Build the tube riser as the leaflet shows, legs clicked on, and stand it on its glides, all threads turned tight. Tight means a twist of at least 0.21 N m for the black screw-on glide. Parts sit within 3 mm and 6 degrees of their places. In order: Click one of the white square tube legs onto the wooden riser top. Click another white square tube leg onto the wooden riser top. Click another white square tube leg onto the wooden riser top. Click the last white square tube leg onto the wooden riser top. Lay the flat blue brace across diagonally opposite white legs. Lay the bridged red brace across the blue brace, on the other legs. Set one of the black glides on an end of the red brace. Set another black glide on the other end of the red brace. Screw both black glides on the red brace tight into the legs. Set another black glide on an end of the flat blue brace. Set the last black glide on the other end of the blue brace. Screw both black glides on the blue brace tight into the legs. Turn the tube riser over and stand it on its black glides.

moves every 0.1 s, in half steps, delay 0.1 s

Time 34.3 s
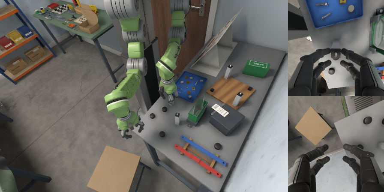C551 R452666332500600500587500548036t518474647i518526647m482526647r482474646e463628404 L500678385500600500563500422021t519518646i518481646m482482646r482518646e521627458

L500498503t500480490i500530484m500528485r500472485
L503490502500498500500t500466477i500548463m500543465r500457465
L505478503t500460470i500553454m500544459r500456459
L520468507500494500500m500541463r500460463
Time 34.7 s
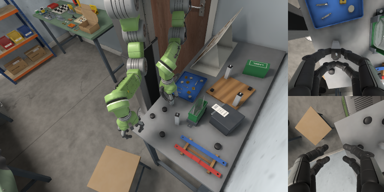C551 R452666332500600500587500549036t518474647i518526647m482526647r482474646e463628404 L500677385500600500564500423015t519515646i518484645m482495641r482505641e521626458

L537462514500488500500t499460471i500554454m500542463r500458463
L561462521500478500500i500554453
L580466525500470500500
L598474527500464500500
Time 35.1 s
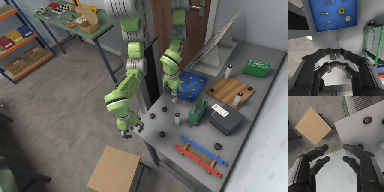C551 R452666331500600500587500548036t518474647i518526647m482526647r482474646e463628404 L507671387500600500570500428014t518514645i518483645m482496641r482504641e524626460

L608480527501460498500
L612484525501458498500
L612488522501456498500
L613490520501456498500
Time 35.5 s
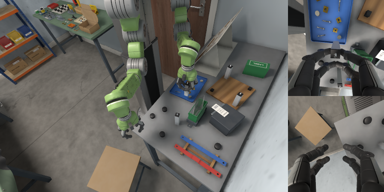C551 R452666332500600500587500549036t518474647i518526647m482526647r482474646e463628404 L528666392499600500586501449014t518514645i518483645m482496641r482504641e529626466

L614490519501458498500
L615490517501458498500
L615492514501456498500
L614494512501456498500
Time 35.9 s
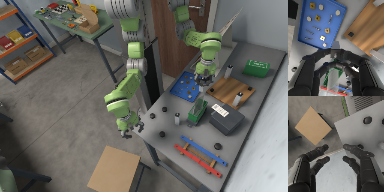C551 R452666331500600500587500548036t518474647i518526647m482526647r482474646e463628404 L551664395499600500597501477014t518514645i518483645m482496641r482504641e535625466

L614494509501458498500
L615494507500458497500
L614496504500458497500
L615496503500458497500
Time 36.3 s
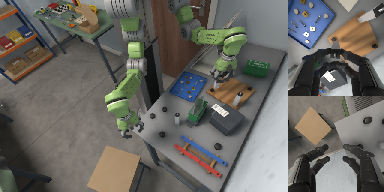C551 R452666331500600500587500549036t518474647i518526647m482526647r482474646e463628404 L575663396499600500600501508014t517514645i518483645m482496641r482504641e542623462

L615496500501458498500
L614498497501458498500
L613500496498458499500
L608506495500460497500
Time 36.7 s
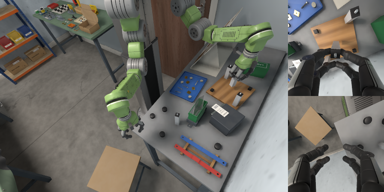C551 R452666332500600500587500548036t518474647i518526647m482526647r482474646e463628404 L599663396499600501593501537014t517514645i518483645m482496641r482504641e554620455

L597510495500464497500
L578516494500472497500
L557520496498480499500t501461472i499555453m500542462
L533518499498490499500i499555453
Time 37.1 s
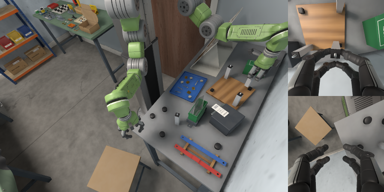C551 R452666332500600500587500549036t518474647i518526647m482526647r482474646e463628404 L619666395499600501580500560014t517514645i518483645m482496641r482504641e567615449

L516514499i499555453
Li499555453
L499502502i499555453
Li499555453
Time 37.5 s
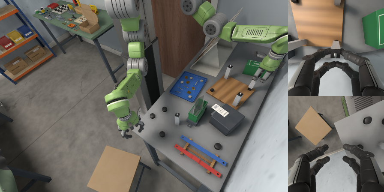C551 R452666332500600500587500548036t518474647i518526647m482526647r482474646e463628404 L624669394499600500578500563014t518514645i518483645m482496641r482504641e570614448

Li499555453
Li499555453
L499500502i499555453
L499502504500498500500i499555452
L499504504i499555452
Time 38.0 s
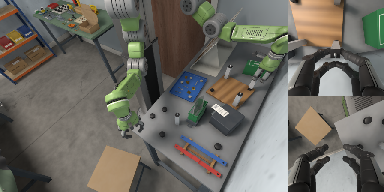C551 R452666332500600500587500549036t518474647i518526647m482526647r482474646e463628404 L624669394499600500577500563014t518514645i518483645m482496641r482504641e569614448

L501506506500498500500i499555452
L501508506i499555452
L501510506i498555452
L499512504i498555452
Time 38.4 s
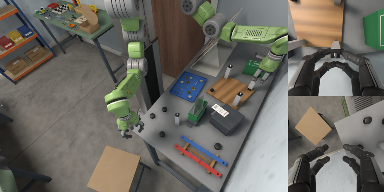C551 R452666332500600500587500548036t518474647i518526647m482526647r482474646e463628404 L624671395499600500577500564014t518514645i518483645m482496641r482504641e569614448

L499512502499498502500i498555452
L499510502i498555452
L499506502498500499500i498555452
Li498555452
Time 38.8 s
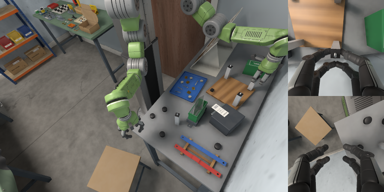C551 R452666332500600500587500549036t518474647i518526647m482526647r482474646e463628404 L624673395499600500576501565014t518514645i518483645m482496641r482504641e570615449

Li498555452
Li498555452
Li498555452
Li498555452
L500502503i498555452
L500508503i498555452
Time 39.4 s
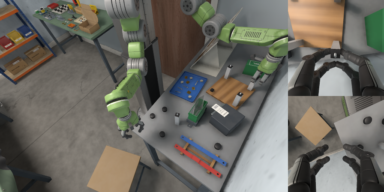C551 R452666332500600500587500548036t518474647i518526647m482526647r482474646e463628404 L624674395499600500577501564014t518514645i518483645m482496641r482504641e569615449

L499518502i498555452
L499524502i498555452
L498528503i498555453
L495536507t500461473i498555453
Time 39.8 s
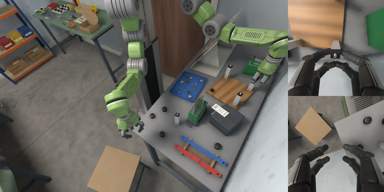C551 R451666332500600500587500548036t518474647i518526647m482526647r482474646e463628404 L625676394500600499577501564014t519513645i518483645m482496641r482504641e570615448

L495538507t500461472i500555454
L497538505
L497532505
L497522505
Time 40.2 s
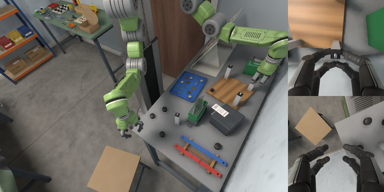C551 R451666332500600500587500549036t518474647i518526647m482526647r482474646e463628404 L624676394500600499577501564014t519514644i518484644m482496641r482504641e570614448

L497510505
L497498505
L497492505
L498488503
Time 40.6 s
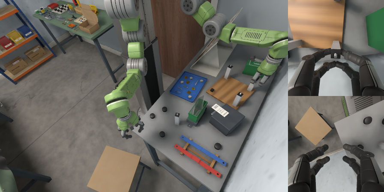C551 R452666331500600500587500548036t518474647i518526647m482526647r482474646e463628404 L624676394499600500577501564014t519514644i518484645m482496641r482504641e570615448

L498486503
hold
hold
hold
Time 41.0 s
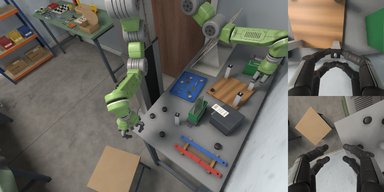C551 R452666332500600500587500548036t518474647i518526647m482526647r482474646e463628404 L624674395499600500577501564014t519514644i518484645m482496641r482504641e569615449

hold
L499500502t500468481i500546469m500535474r500466474
L499502502t500488495i500518493m500514493r500486493
L498504503t500501500i500500501m500500501r500500501
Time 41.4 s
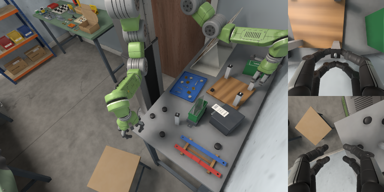C551 R452666332500600500587500548036t518474647i518526647m482526647r482474646e463628404 L624675395499600499577501564014t519514644i518484645m482496641r482504641e569615449

L498504503t500501500i500499500m500499500r500501500
L498504503t500501499i500498499m500499499r500501499
Lt500501499i500498499m500499499r500501499
Lt500505500i500495500m500493501r500507501
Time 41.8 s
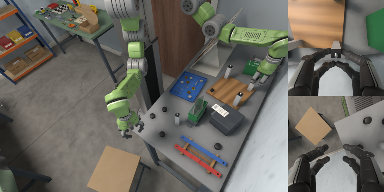C551 R452666332500600500587500548036t518474647i518526647m482526647r482474646e463628404 L624676395499600499577501564020t519518645i518481646m482493642r482507642e569616449

Lt500510501i500492501m500486503r500514503
L500492503i500494501m500485504r500515504
L499482502t500504501m500488503r500512503
L494466501500502500500t500500501m500493502r500507502
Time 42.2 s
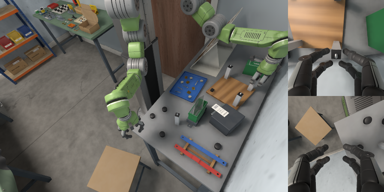C551 R452666332500600500587500549036t518474647i518526647m482526647r482474646e463628404 L624675395499600500577501564036t519527646i518475646m482480645r482520645e569615449

L486454500500508500500m500496501r500504501
L470444494500520500500
L450442487500532500500m500498500r500502500
L428446481502546501500
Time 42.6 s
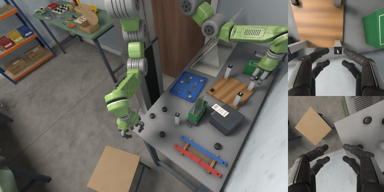C551 R452666332500600500587500548036t518474647i518526647m482526647r482474646e463628404 L621667394500600499581501559035t519526646i518475646m482475647r482525647e568615449

L410456476502558501500
L397466469502566501500
L393476469502570501500
L391482467500570503500
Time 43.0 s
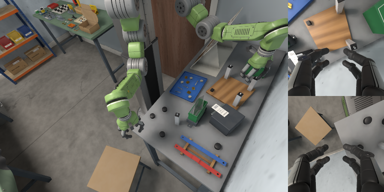C551 R452666332500600500587500548036t518474647i518526647m482526647r482474646e463628404 L602657388500600500598500519035t519526646i518475646m482474647r482526647e557615448

L388486468499570502500
L389488466499570502500
L391490467500570500500
L391492467500570500500
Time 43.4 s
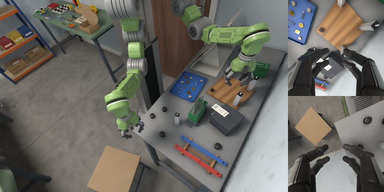C551 R452666332500600500587500549036t518474647i518526647m482526647r482474646e463628404 L582655382500600500597500476035t519526646i518475646m482474647r482526647e549615448

L391494467502570501500
L390494465500568503500
L390496465499568502500
L392498466499570502500
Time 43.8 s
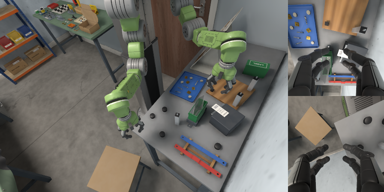C551 R452666332500600500587500548036t518474647i518526647m482526647r482474646e463628404 L556653373500600501569500428035t519526646i518475646m482474647r482526647e538612444

L391500467499570502500
L392500466499568502500
L391504467499568502500
L392506466499568502500
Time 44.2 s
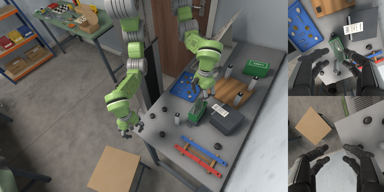C551 R452666332500600500587500549036t518474647i518526647m482526647r482474646e463628404 L537654366501600501532501405035t519526646i518475646m482474647r482526647e532611441

L392510466499568502500
L398516468499566502500
L409524473499560502500
L431530481498548503500
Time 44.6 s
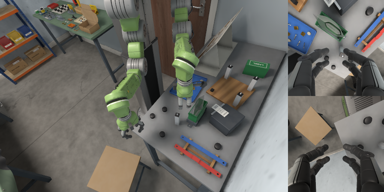C551 R452666331500600500587500549036t518474647i518526647m482526647r482474646e463628404 L512657358501600501479501402035t519526646i518475646m482474647r482526647e521606432

L450530487498534503500
L475524494497518500500
L490516498497508500500
L499508502
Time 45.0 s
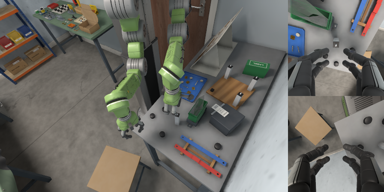C551 R452666331500600500587500548036t518474647i518526647m482526647r482474646e463628404 L503662355500600501459501409035t519526646i518475646m482474647r482526647e518606431

L500502503
hold
L500498503500500500500
hold
Rr500499500
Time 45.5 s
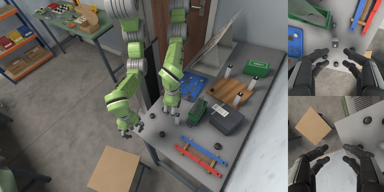C551 R452666332500600500587500548036t518474647i518526647m482526647r482474646e463628404 L503663355500600500458500409035t519526647i518475646m482474647r482526647e518607431

Rt500493502i500507502m500507502r500492502
Rt500478504i500522504m500522504r500477504
Rt500466503i500538502m500538502r500462502
Rt500463499i500540498m500540498r500460498
Rt500474497i500528496m500529496r500472496
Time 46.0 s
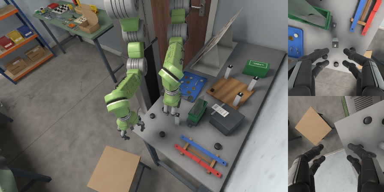C551 R452666332500600500587500548076t518454651i518546651m482545651r482454651e463628404 L503663355500600500458500409035t519526646i518475646m482474647r482526647e518607431

Rt500485496
Ri500505498
hold
hold
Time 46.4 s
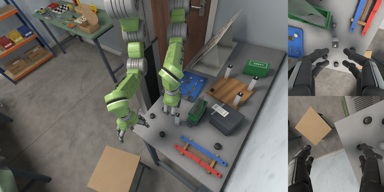C551 R452666332500600500587500548126t518427647i518573647m482574647r482427647e463628404 L503663355500600500458500409035t519526647i518475646m482474647r482526647e518607431

R500496503t500505500i500497500m500497499r500503500
R500492503t500513500i500492500m500492499r500508500
Rt500513500i500488500m500489500r500512500
Rt500510500i500489500m500489500r500511500
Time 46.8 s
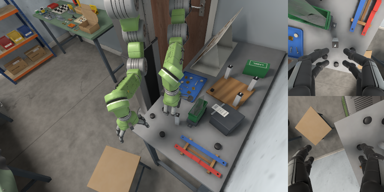C551 R452666331500600500587500548117t518435647i518568647m482568647r482432647e463628404 L503663355500600500458500409035t519526647i518475646m482474647r482526647e518607431

Rt500506500i500489500m500488500r500511500
Rt500504500i500489500m500489500r500511500
Rt500504500i500489500m500489500r500511500
Rt500505500i500489500m500489500r500511500
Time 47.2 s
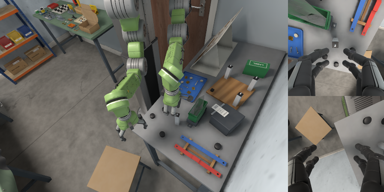C551 R452666332500600500587500549094t518443647i518554647m482554647r482446647e463628404 L503663355500600500458500409035t519526647i518475646m482474647r482526647e518607431

Rt500507500i500489496m500489497r500511496
Rt500508500i500488492m500489492r500511492
Rt500508499i500488486m500488486r500512486 L500502503
Rt500508496i500488487m500488487r500511487 L500508503
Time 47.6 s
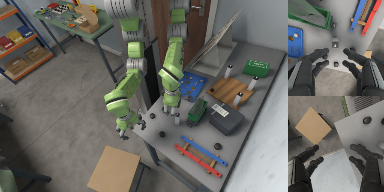C551 R452666332500600500587500548074t518450647i518541643m482542644r482459644e463628404 L503663355500600500458500409035t519526646i518475646m482474647r482526647e518607431

Rt500509492i500490491m500489491r500511491 L503518502
Rt500509489i500490496m500489496r500511496 L503530502500498500500
Rt500512488i500494499 L504540505
Rt500511491i500495500 L502546504
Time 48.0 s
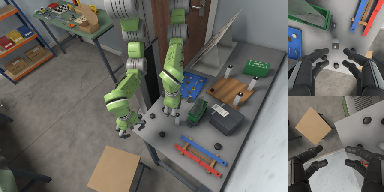C551 R452665332500600500587500548046t518463637i518526631m482526631r482474631e463628404 L504668355500600501459501409035t519526647i518475646m482474647r482526647e518608431

Rt500509495 L502544504
Rt500506498 L500538503
Rt500505500 L500528503
L500516503
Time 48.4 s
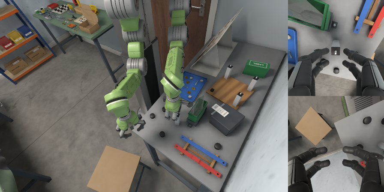C551 R452666331500600500587500549033t518474630i518523631m482523631r482477630e463628404 L504676355500600501459501409035t519526647i518475646m482474647r482526647e519610431

L500506503
hold
hold
Lt500498500i500502500m500502500r500498500
Lt500492500i500507500m500508500r500492500
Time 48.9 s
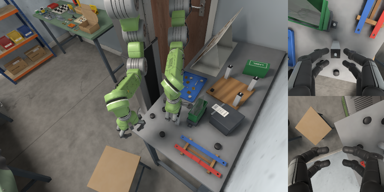C551 R452665332500600500587500549029t518477631i518523631m482523631r482477630e463628404 L504679355500600500459500409035t519526646i518475646m482474647r482526647e519610431

Lt500488500i500511500m500512500r500488500
R500498503 Lt500488500i500511500m500512500r500488500
R512500501500498500500e502494501 Lt500495499i500507498m500508498r500493498
R527502500500496500500e503490502 L499496504t500480490i500530484m500528485r500472485e500496497
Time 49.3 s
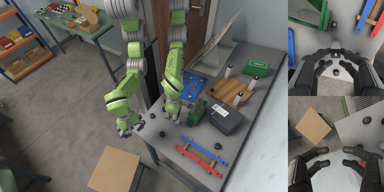C551 R452666331500600500587500549029t518477631i518523631m482523631r482477630e463628404 L504678355500600500459500409018t519516647i518481647m482485647r482515647e519610431

R550504498500492500500 L501488506t500466477i500549464m500544466r500456466
R571506496500490500500 L502478511t500459469i500554453m500545458r500455458
R591508493500486500500 L510466524498496499500t500461470i500553454m500540463r500460463
R603510492498484499500 L518462544500492500500t500460471i500555453m500542463r500459464
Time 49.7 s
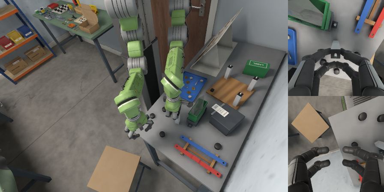C551 R466667330499600501584500555029t518477631i518523631m482523631r482477630e465627404 L505675357500600500459500409014t519513645i518483645m482496641r482504640e519611433

R612510491498482499500 L531462568500484500500i500555452
R615510493500482497500 L542466583500476500500
R615510493500482497500 L554474594500464500500
R613510492500482497500 L564480594503456500500
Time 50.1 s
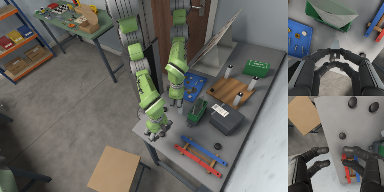C551 R486670328499600500577500564029t518477631i518523631m482523631r482477630e467628400 L511668370500600499471499404014t519513645i518483645m482496641r482505641e522616444

R613510489498482499500 L573486591503452500500
R610510489498482499500 L582490582503448500500
R599510491500484497500 L590494573503448500500
R583508493500488497500 L596494565503448500500
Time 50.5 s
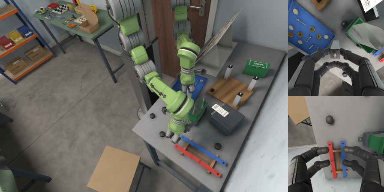C551 R511673325499600500567500574029t518477631i518523631m482523631r482477630e476628391 L529665389499600499510499400014t519513645i518483645m482496641r482505641e530622464

R561504494500490497500 L603496555503448500500
R538500498 L607498546503448500500
R517500500 L608502534503450500500
R506498502 L601504527501452498500
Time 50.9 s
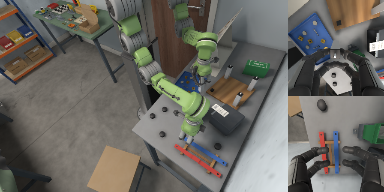C551 R521673324500600500564500577029t518477631i518523631m482523631r482477630e480627388 L550665398499600500544500410014t519513645i518483645m482496641r482505641e534623470

R500498503500498500500 L585510518501460498500
L567514513501470498500
R499500502500500500500 L540514506501482498500
L519512504
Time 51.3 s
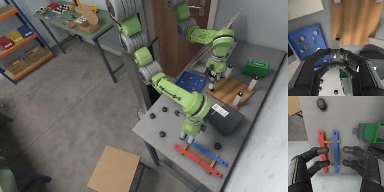C551 R521673324500600500563500577029t518477631i518523631m482523631r482477630e480627388 L564667400499600500562501422014t519513645i518483645m482496641r482505641e536624470

L505506503
hold
hold
Lt499461473r500458463
